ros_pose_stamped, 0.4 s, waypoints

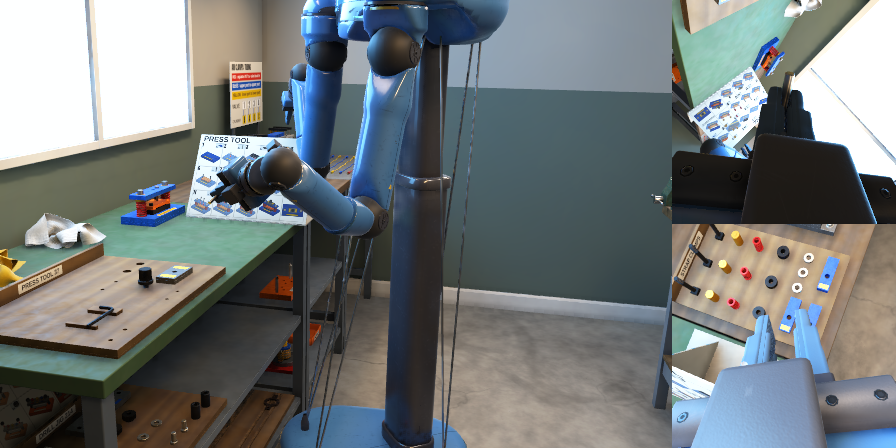R 41 -666 1172, -6 -71 -71, -100 9 0, 21. L 470 232 1106, 33 -87 -36, 59 -10 80, 6. Base. Camera 716 1534 1376, -35 -90 -24, -93 35 2
right_pose: {position: {x: 0.0409, y: -0.6664, z: 1.1717}, orientation: {x: 0.624, y: -0.681, z: 0.258, w: 0.284}}
right_gripper: {position: 0.0214}
left_pose: {position: {x: 0.4701, y: 0.2316, z: 1.1062}, orientation: {x: 0.741, y: 0.361, z: -0.050, w: 0.564}}
left_gripper: {position: 0.0064}
base: {forward: 0.0000, left: 0.0000, turn_left: 0.000}

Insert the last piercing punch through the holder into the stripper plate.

right_pose: {position: {x: 0.0395, y: -0.6684, z: 1.1705}, orientation: {x: 0.625, y: -0.681, z: 0.258, w: 0.282}}
left_pose: {position: {x: 0.4689, y: 0.2294, z: 1.1073}, orientation: {x: 0.741, y: 0.361, z: -0.049, w: 0.564}}
left_gripper: {position: 0.0001}
base: {forward: 0.0025, left: 0.0078, turn_left: 0.048}
